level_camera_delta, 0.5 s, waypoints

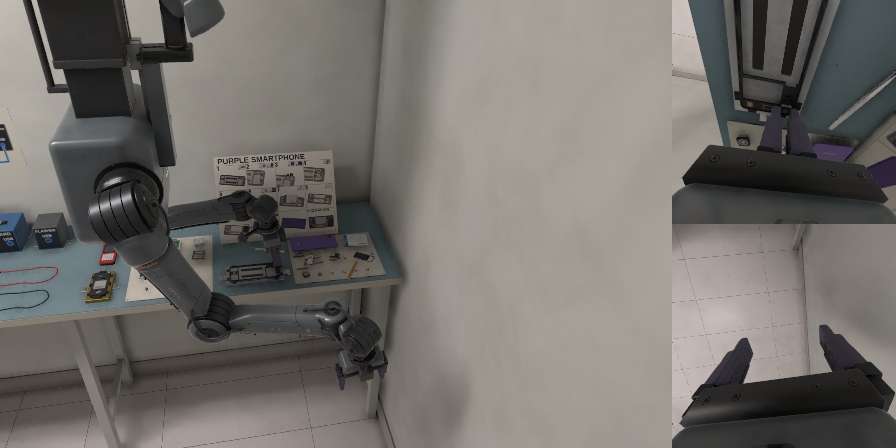R 95 1050 859, 6 97 25, 96 -13 26, 94. L -158 1075 1350, 17 99 3, -20 0 98, 12. Base. Camera 1106, 2 56 83, 100 -3 0

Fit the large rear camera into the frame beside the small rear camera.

R500500500 L501501502500500500507
